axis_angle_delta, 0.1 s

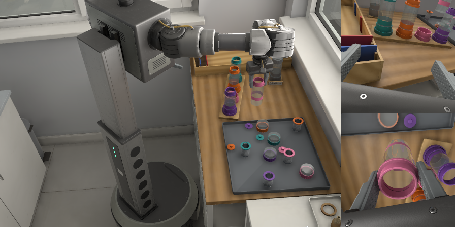R 437 -394 228, 0 0 -100, -84 54 0, 55. L 447 123 113, 38 -91 -17, -92 -39 0, 110. Base. Camera -691 -1180 1305, 45 59 -68, 74 -67 -9

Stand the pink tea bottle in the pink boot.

right position: 1.4 5.2 -0.7; rotation: 0.96 -0.25 0.10 0.2; gripper: 4.5
left position: 0.0 0.0 0.0
base: 0.0 0.0 0.0
